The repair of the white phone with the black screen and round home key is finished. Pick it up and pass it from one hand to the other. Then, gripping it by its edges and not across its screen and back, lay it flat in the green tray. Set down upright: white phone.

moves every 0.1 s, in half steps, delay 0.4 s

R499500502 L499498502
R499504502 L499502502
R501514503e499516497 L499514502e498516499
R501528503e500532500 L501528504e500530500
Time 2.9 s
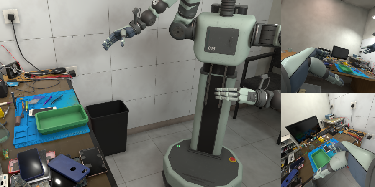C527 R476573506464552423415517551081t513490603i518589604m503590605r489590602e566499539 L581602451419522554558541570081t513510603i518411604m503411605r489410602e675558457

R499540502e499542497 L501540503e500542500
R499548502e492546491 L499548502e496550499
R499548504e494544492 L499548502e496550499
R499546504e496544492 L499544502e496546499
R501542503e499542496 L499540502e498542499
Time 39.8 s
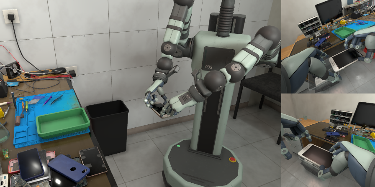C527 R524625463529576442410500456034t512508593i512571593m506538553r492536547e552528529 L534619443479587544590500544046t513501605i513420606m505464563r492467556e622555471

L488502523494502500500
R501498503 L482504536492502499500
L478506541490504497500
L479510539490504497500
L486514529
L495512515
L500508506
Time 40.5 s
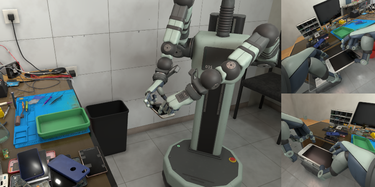C527 R524625463529576442410500456034t512508593i512571593m506538553r492536547e551528529 L531620448480590540591501542046t513501605i513420606m505464563r492467556e619552476

L501504503
hold
hold
hold
L502500501t500498500i500502500
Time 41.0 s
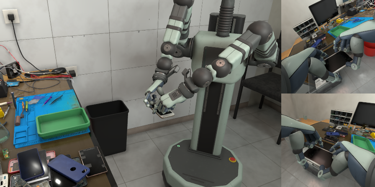C527 R524625463529577442410500456034t512508593i512571593m506538553r492536547e551528529 L527623453482591537591501541046t513501605i513420606m505464563r492467556e616552478

L500500500t500497500i500503500
Li500503500
L501500503t500497500i500503500
Li500503500
Lt500498500i500503500
Lt500498500i500498500
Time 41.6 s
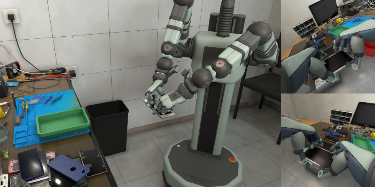C527 R524625463529576442410500456034t512508593i512571593m506538553r492536547e551528529 L527624453482591537591501541041t513498605i513424606m505464563r492467556e616553478

Lt500498500
Lt500498500
Lt500498500i500498500
Lt500498500
Li500498500
Lt500498500
Lt500502500
Rt500517496i503482496 Lt500497500i500505501m500500499r500500499
Lt500491500i500511501m500500497r500500497
Lt501484498i501517500
Lt501484499m500500497r500500497
Lt501484498i501514499m500500497
Lt501482498i501516499r500500498
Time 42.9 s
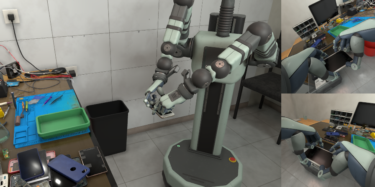C527 R524625463529576442410500456033t512508593i513571593m506538553r492536547e551528529 L527624453482591537591501541037t513493605i513423606m505464562r492467555e616553478

Lm500500497r500500498
Li501517499r500500498
hold
Lm500500498r500499498
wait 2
Rt500509498i501490498 Li501516499m500499498r500499499
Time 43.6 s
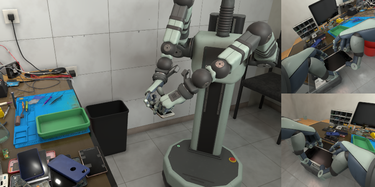C527 R524625463529576442410500456033t512508593i513571593m506538553r492536547e551528529 L527624453482591537591501541034t513492605i513426606m505463555r492466549e616553478

R501496503t500501500i500499500
R500494506t500499501i500500501
R499490508t501499501i500501501
R499486508t500498502i500502502 Lt500482497r500499499
R497482510t500495505i500505505m500499504r500499504
R490474518t500492508i500508509m500499506
R481470527t502492509i500507509m500499506r500499505
R471476537m500500505r500499504
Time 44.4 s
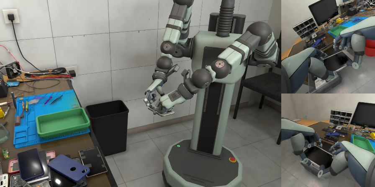C527 R523624464529576442410500456035t513507594i513572594m506538553r492536547e551526531 L527624453482591537591501541035t513491605i512426606m505462553r492465548e616553478

R469484538t500499502r500499504
R476492530t499500500m500500502
R486496518t499499500
Rm500500501
hold
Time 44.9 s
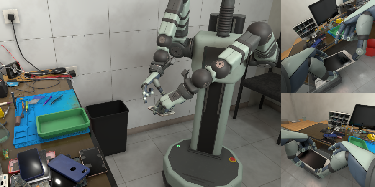C527 R518618470529576442410500456049t514497605i513582605m506536560r492534553e545522541 L527624453482591537591501541034t512491604i512425606m505462553r492464547e616553478

hold
hold
R501498503
Ri500502500m500500504r500500501
Rt500497500i502504500m499503518r500498511
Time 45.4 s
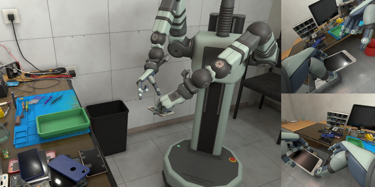C527 R515617473529576442410500456049t513497605i513581606m506536562r492534555e542522544 L527624453482591537591501541034t512491604i512425606m505462553r492464547e616553478

Rt500495499i504506499m498520535r499509533 Lt502483498i501518499
Rt500494499i504505499m498546537r498539545
Ri503503499m499544523r498554533
Rm500532506r499546512
Rm500515500
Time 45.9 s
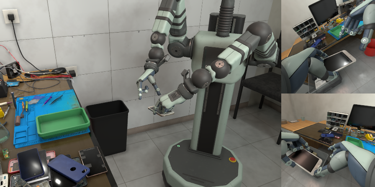C527 R515617473529576442410500456054t513495605i514585605m505537575r492532563e542522544 L527624453482591537591501541034t512491604i512425606m505462553r492464547e616553478

Rt500499500r500509498
hold
Rt500505501i500501500m500500499r500500499
R495500503501500503500t500509501i500497500m500496499r500496500
R486502504504502506500t500511501i500493500m500492500r500492500
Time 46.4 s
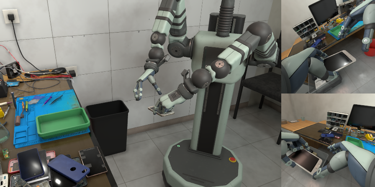C527 R515617473529576442410500456081t513490603i518586605m503589606r489589603e542522544 L527624453482591537591501541034t513491604i512426606m505462553r492464547e616553478

R469508505508502509500t500511500i500491500m500490500r500490500
R452512505510502514500t500511500i500490500m500490500r500490500
R432520509513504517500t500511500i500490500m500490500r500490500
R418524511517504520500t500505500i500491500m500489500r500489500
R412526513518504523500t500504500i500496500m500495500r500495500
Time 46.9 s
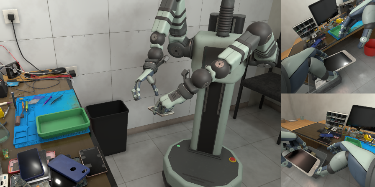C527 R511618474525579444410498457066t513501605i517579605m503581605r489582602e541522543 L527624453482591537591501541034t513491604i512426606m505462553r492464547e616553478

R410528513519504525500i500497500m500495500r500495500e478530457
R407528514519504525500t500505500i500498500m500499500e478534453
R408526512519504525500t500499500i500499500r500499500e475536454
R408526512519506525500t500499500m500499500r500499500
R410528513517506525500t500499500
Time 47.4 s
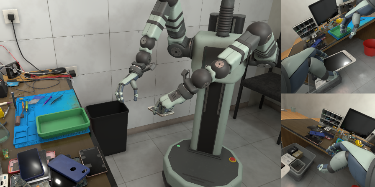C527 R488625476507590457410487458045t513511605i517568605m503569605r490569602e534528535 L527624453482591537591501541034t513491604i512426606m505462553r492464547e616553478

R410528513517504525500
R412526513517504525500m500499500
R422522513516504522500
R437518511513504517500
R458512507510502514500
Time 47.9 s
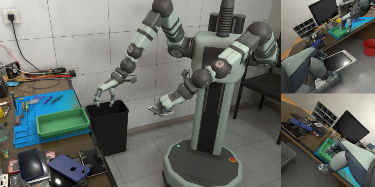C527 R465633479487595471412475458043t513512605i517567605m503567605r490567602e528536526 L527624453482591537591501541034t513491604i512426606m505462553r492464547e616553478

R475506505506502508500
R491500503
R499498504501500503500
hold
hold
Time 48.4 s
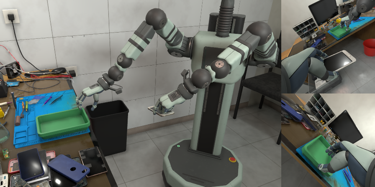C527 R446638481471594484416467457042t513512605i517567605m503567605r490567602e521548518 L527624453482591537591501541034t513491604i512426606m505462553r492464547e616553478

hold
hold
R503496499
R504496499
hold
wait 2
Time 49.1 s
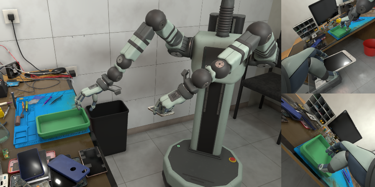C527 R445638481470594484417466457042t513512605i517567605m503567605r490567602e521549518 L527624453482591537591501541034t513491604i512426606m505462553r492464547e616553478

R497506501498502499500t500503500i500497500m500497500r500497500
R494514500t500505500i500495500m500495500r500495500
R491528501500504500500i500495500m500495500r500495500
R491540501t500504500i500495500m500495500r500495500
R496544501499502502500t500504500i500494500m500495500r500495500
R500540500t500504500i500494500m500495500r500495500
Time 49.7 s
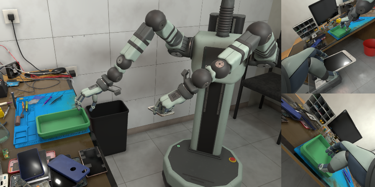C527 R445640481470594484416466457039t513513605i517565606m503565605r490565602e521549517 L527624453482591537591501541034t513491604i512426606m505462553r492464547e616553478

R502530501t500504500i500494500m500495500r500495500
R503520503t500505500i500494500m500495500r500495500
Rt500505500i500494500m500495500r500495500
Rt500505500i500494500m500495500r500495500
R502498501t499505500i500494500m500495500r500495500
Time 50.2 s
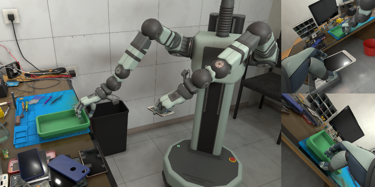C527 R443651481469594485415466459023t513520605i517556606m503556605r490557602e517559514 L527624453482591537591501541034t513491604i512426606m505462553r492464547e616553478

Rt499505500i500494500m500495500r500495500
Rt500505500i500493500m500495500r500495500
Rt500506500m500495500r500495500
Rt500501500i500497499m500495500r500495500
Rt501507497i500496498m500500499r500493500
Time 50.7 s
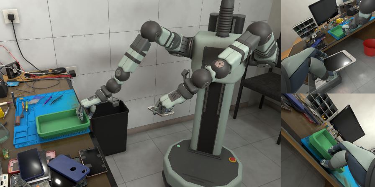C527 R443652481469594484416466459009t513527605i517548606m503549605r490550602e516560514 L527624453482591537591501541034t513491604i512426606m505462553r492464547e616553478

Rt501513495i500494497m500499498
Rt502520493i499492497m500498498r500497499
Rt502520493r501496498
Rt502519493
Rt502518493
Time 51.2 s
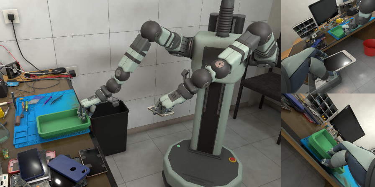C527 R443652481469594485415466459002t512528605i518542605m503544604r489542603e516560514 L527624453482591537591501541034t513491604i512426606m505462553r492464547e616553478

R502488501 L506498500501498503500
R502474501 L511500497505498504500
R505454497500498500500 L520502496513494506500t500483498i502518499
R512440495500494500500 L527506494518492508500
R528448486500482500500 L530506493520490511500
R542464476499470502500 L528506492520490511500
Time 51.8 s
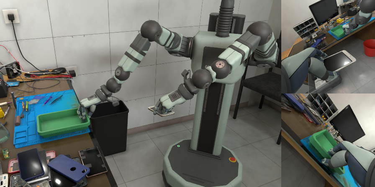C527 R443650481470594485415466459000t513530605i517542606m503543604r489541603e517558514 L528624453481590539591502542034t513491604i512426606m505462553r492464547e617553477

R549480472500464500500 L520504496515494507500
R551490472500462500500 L513502498510496503500
R555496474500462500500 L506500500506498502500
R556496478500462500500 L504498501t503483498i501517499
R561498480500462500500
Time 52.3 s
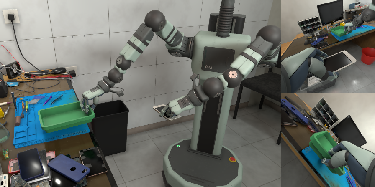C527 R451640476473594479425466443000t513530605i517543606m503543604r489541603e521548518 L534626451470581551587501549035t511491604i513426606m505462553r492464547e624556470

R562500483500460500500
R561500486500462500500t501517494
R563500489500462500500
R566498492500460500500
R566500496500462500500
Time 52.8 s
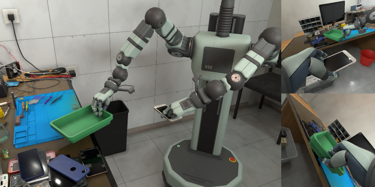C527 R467639470482594472450467420000t513530605i517543606m503543604r489541603e520547520 L534626451469579553587501550035t512491604i513426606m505462553r492464547e625556469

R568500499500462500500
R569500501500462500500
R568500505500462500500
R566500509500462500500
R567500513500460500500
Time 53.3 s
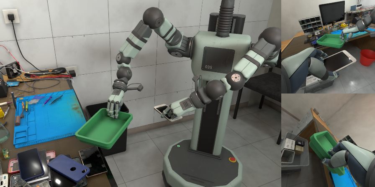C527 R484640468493594468481467407001t513529605i517542606m503543604r489541603e518547521 L534626451469579553587501550035t512491604i513426606m505462553r492464547e625556469

R566500517500460500500
R565500519501462498500
R565500521501462498500
R562500522500464500500t500517493e491502508
R558500521500466500500e490498511
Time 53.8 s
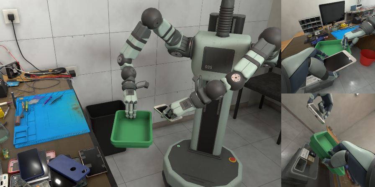C527 R502640470505594468516467407001t513529605i517542606m503543604r489541603e517548522 L534626451469579553587501550035t512491604i513426606m505462553r492464547e625556469

R548498515500474500500
R530498510500482500500
R517498506
Lt503482498
hold
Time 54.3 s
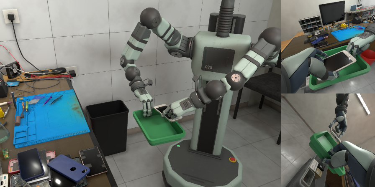C527 R517641475515595471542467415000t513530604i517542605m503543604r489541603e516548523 L534626451469579553587501550035t512491604i513426606m505462553r492464547e625556469

Rt500516494i500493497m500498499r501496498
hold
R502498501499500497500 L499504502499502502500
R501498503497500497500 L497512503499504502500
R501498503497500497500 L490526505500506500500
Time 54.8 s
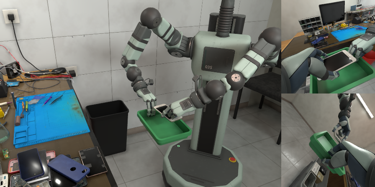C527 R520641476516595472547468418001t512529604i517542606m503543604r489541603e516547523 L534626451469579553587501550035t513491605i513426606m505462553r492464547e625556469

R501498503497500497500e483504513 L485534508500508500500
R502498501497500497500e479504518 L482540509500510500500
R502498501497500497500e480504517 L483542507499510502500
R502498501 L491534503
L499524502
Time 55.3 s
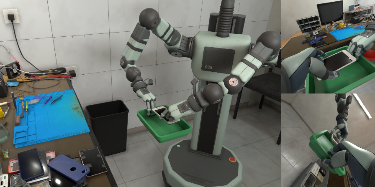C527 R520641476519594470546465419000t512529604i517542605m503542604r490540602e513548525 L532632452471579554589501546035t513491605i513426606m505462553r492464547e622562468

L503516503500500500500
R503498503498500499500 L503512503
R501498504490500497500 L502506501
R499498504484500493500e461524523
R501500504484500493500e457528530
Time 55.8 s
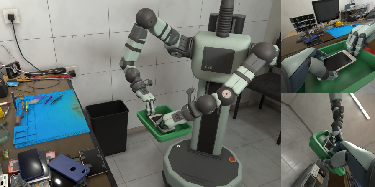C527 R520641476520593469546463419000t512529604i517542605m503542604r490540602e511549527 L529640453473579555591501542035t513491605i513426606m505462553r492464547e619569467

R501498503485500493500
Re479516514
R504496501496500499500 Lt500482498
hold
R503498503498500499500
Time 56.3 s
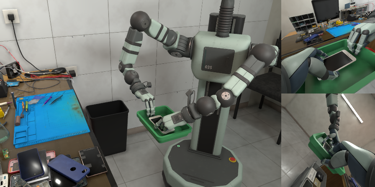C527 R519641476525588459543452424001t512528605i517542605m503542604r490540602e503554532 L529642453474579555591501542035t514491605i513426606m505462553r492464547e618571467

hold
R502496501 Lt500487499i501513500
R502496501 Lt500496500i500504500
Lt500501500i500499500
hold
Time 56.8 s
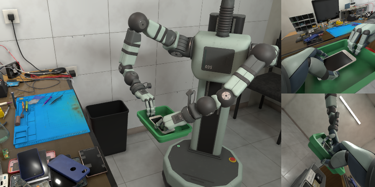C527 R520641476525587458543451424001t512528605i517542605m503542604r490540602e502554533 L529642453474579555591501542035t514491605i513426606m505462553r492464547e619570466

Ri500494498 Lt500501500
Li500499500
Lt500503500i500497500
Lt499509500i500493500m500501503r500501502
Lt499509500i500493500m500500505r500501504
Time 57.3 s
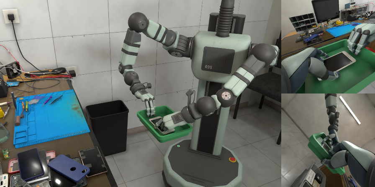C527 R520641476525587458543451424001t512528605i518542605m503542604r490540602e502554533 L529642453474579555591501542038t514493605i513424606m505462553r492464547e618570466

Li500497500m500500505r500501504
Lm500500505r500501505
Li500502500m500500504r500501504
Li500502500m500500504r500501504
L504496501
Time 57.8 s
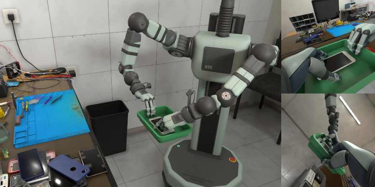C527 R520641476525587458543451424001t512528604i518543606m503542604r490541602e502554533 L529642453474579555591501542051t513503605i513416605m505463557r492465550e618570466

L504494501
L502488501
L502478501
L504462499
L505448497
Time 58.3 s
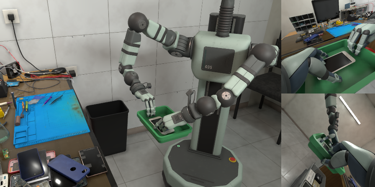C527 R520641476525587458543451424001t512528604i518543606m503542604r490541602e502554533 L529641453474579555591501542050t513503605i513418606m505463562r492466555e619570466

L506442496
L506444496
L505458497
L504472499
L504486501
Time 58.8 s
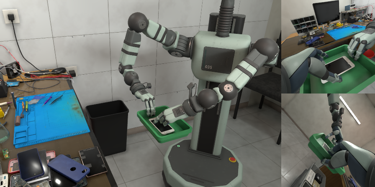C527 R520641476525587458543451424001t512528604i518543606m503542604r490541602e502554533 L529631452473579555591501542050t513503605i513418606m505463562r492466555e621564468

hold
hold
R492496499498506499500 L511496506
R480496498498512499500t501517494r501495497 L519490513
R463494492500522500500 L535482522
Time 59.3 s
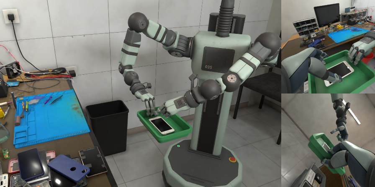C527 R520641476525587458543451424001t512528604i518543606m503542604r490541602e502554533 L530624451474579555591501542050t513503605i513418606m505463562r492466555e622561469

R447494489500532500500 L548474528
R439494488500536500500 L555472531
R434494489500538500500 L553474530
R434492491498538499500r500497498 L539480523
R433494493498540499500 L525488514
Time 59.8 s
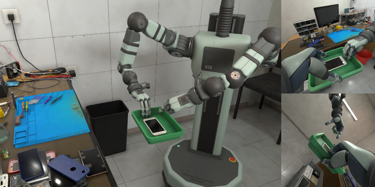C527 R511640474519587455531451418001t513528604i518543606m503542604r490540602e501554535 L536621455473579555591501542050t513503605i513418606m505463562r492466555e627553470

R432496497501540498500 L512494508
R430494500501538498500
R433492506500538500500
R434494510499538502500
R434494514500538500500
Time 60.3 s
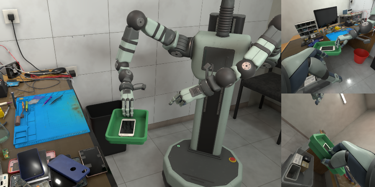C527 R492640471503588452498452412001t513529604i518543606m503542604r489540602e500552538 L545617461473579555591501542050t513503605i513418606m505463562r492466555e634545473

R434494516500538500500
R435494519500538500500
R436494523500538500500
R438494528499538502500
R438496530499540502500
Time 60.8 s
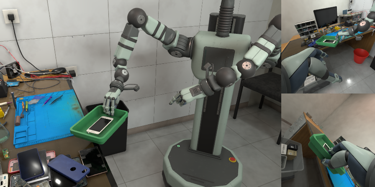C527 R474639473488588454470453417001t513529604i518543606m503542604r489540601e501550540 L545617461474579555591501542050t513503605i513418606m505463562r492466555e634545473

R441496533500540500500
R444498536500538500500
R447504540502538501500
R450512538502536501500m501498498
R465524529500526500500
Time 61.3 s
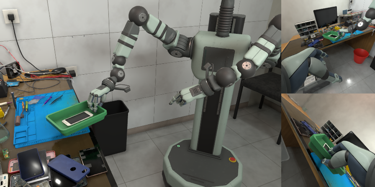C527 R455639480473589462442454433001t513529604i518543606m503542604r489540601e502548540 L545617461474579555591501542050t513503605i513418606m505463562r492466555e634545473

R484534518499514502500
R495536509i498492497m500499499
R501532504
R504526501
R502518501499500502500
